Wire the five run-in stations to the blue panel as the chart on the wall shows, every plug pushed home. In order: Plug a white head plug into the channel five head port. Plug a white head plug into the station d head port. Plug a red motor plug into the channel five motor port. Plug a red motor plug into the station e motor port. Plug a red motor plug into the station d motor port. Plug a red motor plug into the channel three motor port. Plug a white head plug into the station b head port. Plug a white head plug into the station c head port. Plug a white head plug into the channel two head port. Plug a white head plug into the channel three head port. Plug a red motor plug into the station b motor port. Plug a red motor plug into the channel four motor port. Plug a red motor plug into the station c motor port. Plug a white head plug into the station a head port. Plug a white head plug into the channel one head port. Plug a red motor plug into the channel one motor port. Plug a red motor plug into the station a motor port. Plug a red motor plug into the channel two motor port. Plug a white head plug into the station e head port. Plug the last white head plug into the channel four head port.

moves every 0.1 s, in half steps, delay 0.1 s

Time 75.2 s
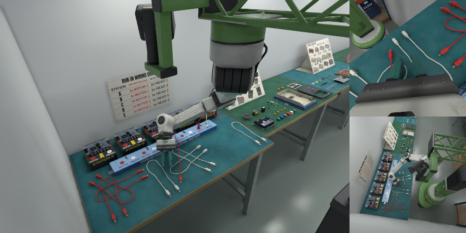C532 R478689435502566425400500497026e550612470

R545510471496498500500
R558514462494498500500
R561518458494498500500
R551522464493498498500
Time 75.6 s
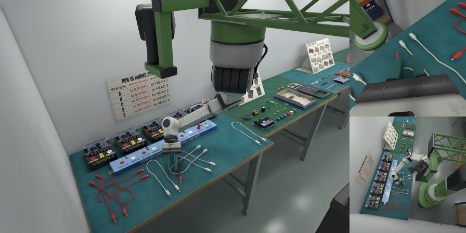C532 R488691429503563422400500496026e560614466

R536526476
R519526489e508518482
R507524495e499516485
R502516499
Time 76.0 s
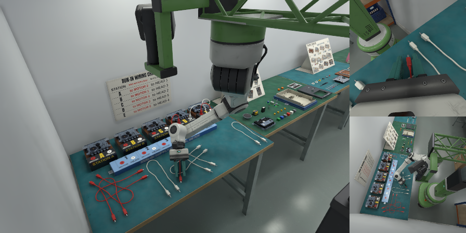C532 R495697424504561421400500495026e562618462

R500508500
hold
hold
hold
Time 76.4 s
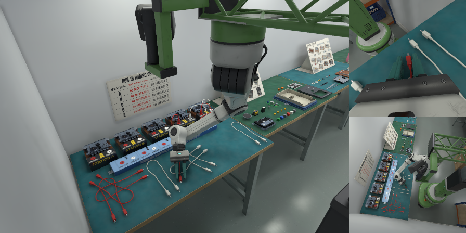C532 R495699424504561421400500495026e561618462

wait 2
R500500500498500501474
hold
R500500500500500500500
hold
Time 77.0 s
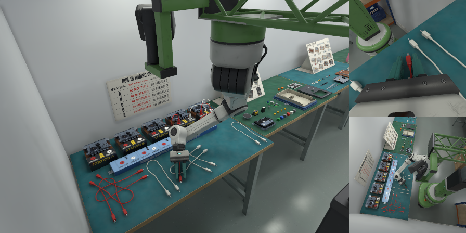C532 R495699424504561420400500495023e561618462

hold
hold
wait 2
R500496500
R500492500
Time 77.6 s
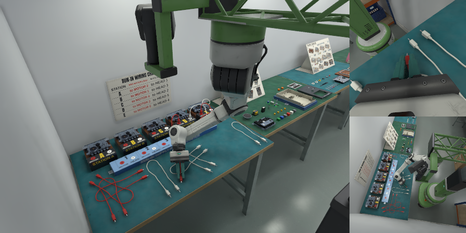C532 R495699424504561421400500495012e561618462

R499482503503500501500
R498468507506502500500
R492458518517502500500
R485458533530504502500
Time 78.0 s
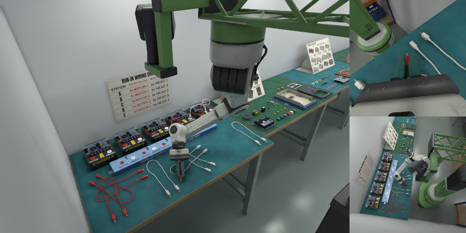C532 R494694425503564423400500496012e564613465

R478466551541506502500
R474476563549508501500
R470482569553508500500
R469486571555508499500e472446540
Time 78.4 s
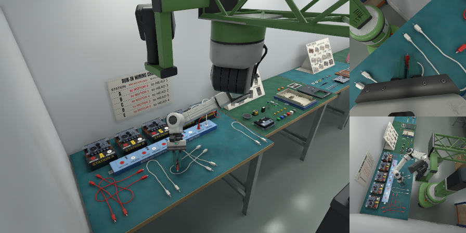C532 R490687437500585447400500500012e563601475

R467488574555508499500e462454535
R469490573557506498500e455456534
R469490571557506498500e445462529
R469490571556508496500e436470523
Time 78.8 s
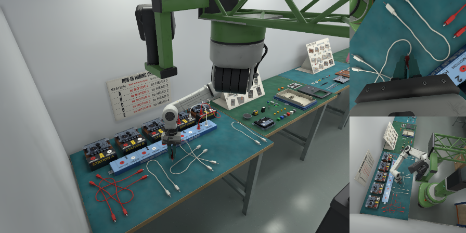C532 R483685452499599486400500506012e554592482

R467488574556508496500e430480517
R467488574557508494500e423488511
R471490571557508492500
R471490571557508492500
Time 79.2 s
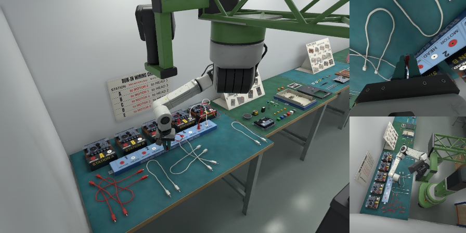C532 R476683468503596526401500511012e539588484

R475496565551508494500
R480504556540506494500
R488514543528504494500
R495522527516502496500
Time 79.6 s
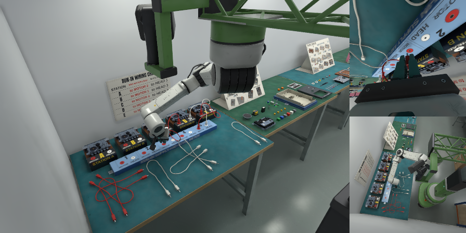C532 R470683481509582556401499516012e525589483

R501522515
R502514506
R501506502
R502502499
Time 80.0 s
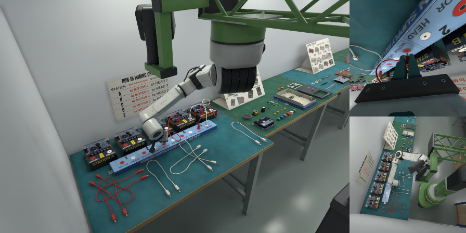C532 R470687484510580560401500517012e523591482

hold
hold
R500500500
Re504506499
hold
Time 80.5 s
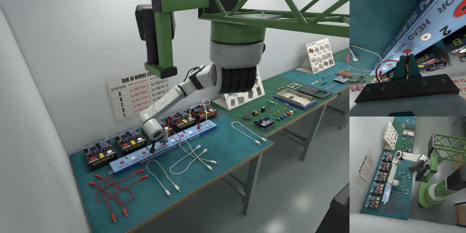C532 R470687484510580560401500517012e524592482

hold
hold
R500504500
R501510502
R501516502
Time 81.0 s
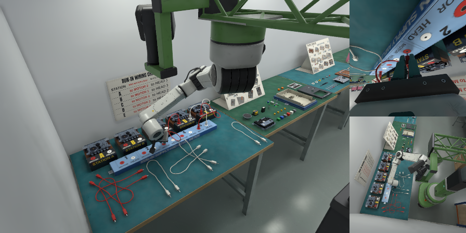C532 R470688484510580560401500517012e524592481

R501518502
R501520502
R501524504496500501500
R501522504
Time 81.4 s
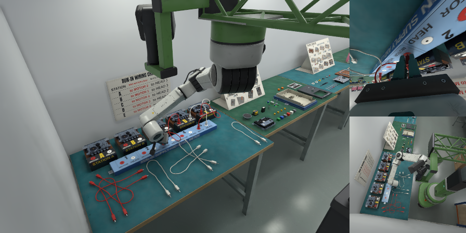C532 R470690484510579560401500517012e523594481

hold
R501508502500500500500
R500502500
R500500500500500500500
